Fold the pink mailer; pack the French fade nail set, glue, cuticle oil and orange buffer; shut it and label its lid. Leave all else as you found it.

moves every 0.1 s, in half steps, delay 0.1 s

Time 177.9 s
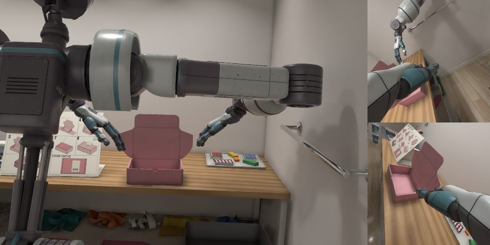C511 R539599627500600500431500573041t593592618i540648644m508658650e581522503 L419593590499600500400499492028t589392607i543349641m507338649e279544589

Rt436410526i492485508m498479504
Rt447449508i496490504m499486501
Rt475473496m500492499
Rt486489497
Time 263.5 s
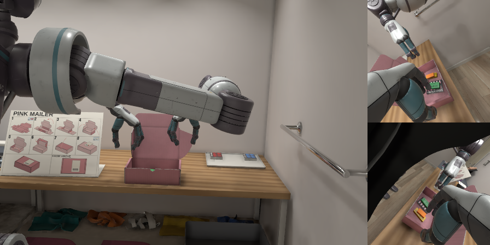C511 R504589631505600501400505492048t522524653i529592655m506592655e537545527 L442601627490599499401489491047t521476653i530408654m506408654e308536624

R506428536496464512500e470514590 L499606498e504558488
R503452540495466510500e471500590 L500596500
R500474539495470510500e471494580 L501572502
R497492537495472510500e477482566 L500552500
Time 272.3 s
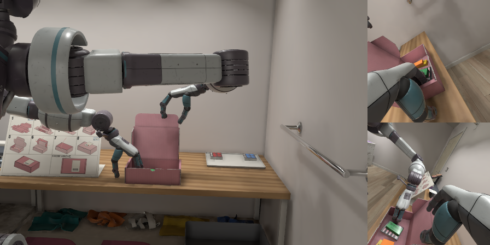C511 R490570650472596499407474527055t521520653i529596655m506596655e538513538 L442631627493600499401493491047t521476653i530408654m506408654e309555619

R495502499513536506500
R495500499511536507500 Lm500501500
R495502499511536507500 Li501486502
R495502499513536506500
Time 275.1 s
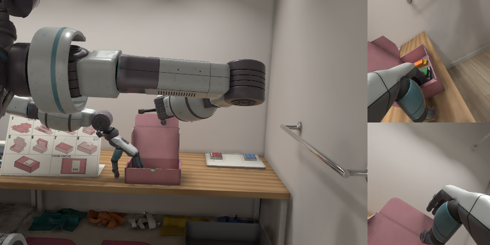C511 R480569656501567575502425566056t521520653i529596655m506596655e543521507 L442631627493600499401492491048t521476653i530408654m506408654e309555619

R501546525529498499500e492508563
R502554508523498500500e492516549
R502540499516500500500
Li500486502
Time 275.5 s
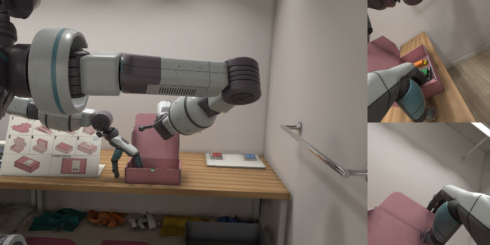C511 R480576661501550587501413550056t521520653i529596655m506596655e542521519 L442631627493600499401492491048t521476653i530408654m506408654e309555620

Rt501499500
Ri501495500
R503512505500500500500i501494499
R503516510509500499500
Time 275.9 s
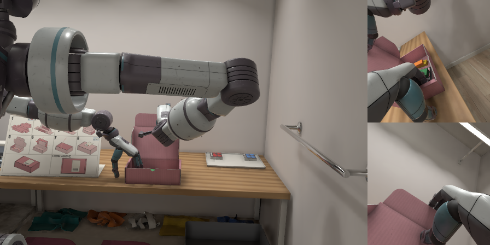C511 R480578660501546589501411546058t521520653i530600655m506597655e542522521 L442631627493600499401493491048t521476653i530408655m506408654e309555619

R504524514519500500500i500493499e492520537
R504536521523500500500t501499500m500498499
R504546526522500498500i500492499 Li501487501
R504556526513500499500
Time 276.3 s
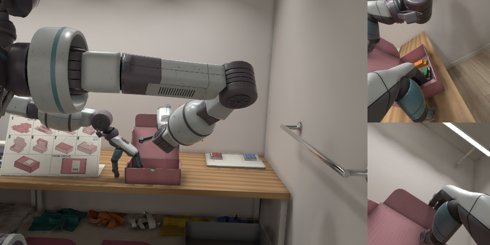C511 R480580662501536593501407536057t521522653i530600654m506597655e540525527 L442631627493600499401492491048t521476653i529408655m506408654e309555619

R502564520t500502500i500495500
R504560502497502499500t500508499i499494500m500498500
R505552485495502499500t501514498i499491499m500496499
R505534485t500496500i500496500m500499500
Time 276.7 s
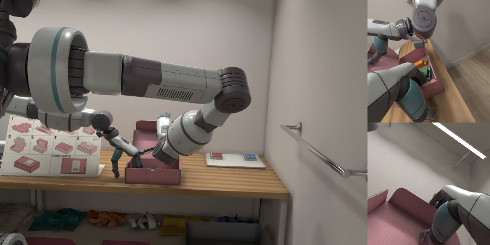C511 R480589665501530595501405530055t522524653i530600654m506597654e538530536 L442631627493600499401493491047t521476653i530408655m506408654e309555619

Ri500498501
Rm500499500
R505510504m500497500
Rt500497501i500496500
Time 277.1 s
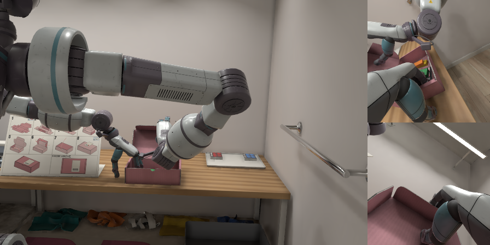C511 R480592663501531595501405531056t522522653i530598655m506599655e538531536 L442631627493600499401493491048t521476653i530408655m506408654e309555619

R505510497491502501500t500494501i500499500m500499500
R504510484481502500500t500493501
R505508474474500499500 Li501487502
R505508466469500500500t500499500i501497499m501497499
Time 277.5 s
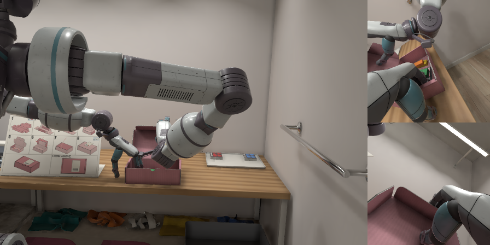C511 R479593661501537593501407537063t522517654i530600655m506600655e539530533 L442631627493600499401493491047t521476653i530408655m506408654e309555619

R505510466468500501500m501496499
R505516469466500502500t500501500i500495499
R504518472468500501500m500495499
R504518472471500501500
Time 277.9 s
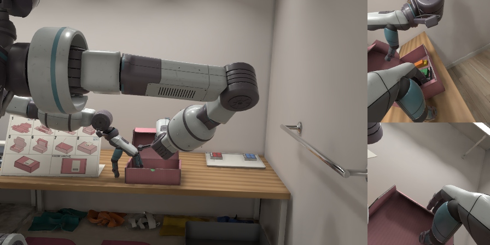C511 R480594654502555584501416555065t522516654i530600654m506602655e541525521 L442631627493600499401493491047t521476653i530408655m506408654e309555619

R504516479478500502500i500496500m500492499
Li500487500
R503508501m499494499
Ri500502500
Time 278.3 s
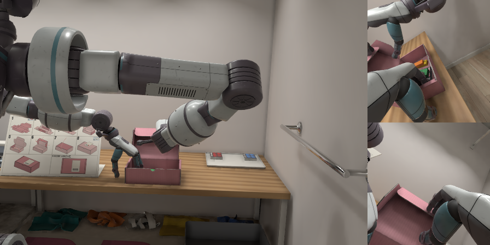C511 R480596649502566576501424566060t522517654i530596654m506599654e542524514 L442631627493600499401493491047t521476653i530408655m506408654e309555619

Ri500503500
Ri500500501
R506498494488500500500t500504499i500495500m500496500
R504484479477500500500t500507499i500491500m501493500
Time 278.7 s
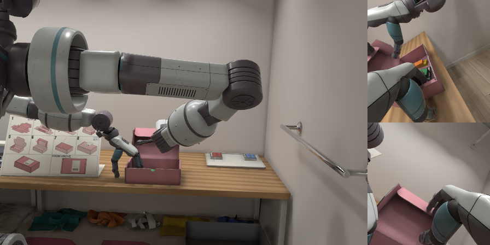C511 R480596649501566575501425566060t522517654i530597655m505597654e542524514 L442631627493600499401493491048t521476653i530408654m506408654e309555619

R503468470468500501500t500510500i500490500m501491501 Li501487502
R501464467466500502500t500511500i500495500m500491501
R501462471466500502500i500495500m500496500
R502464480466500502500t500503500i500496500m500496500
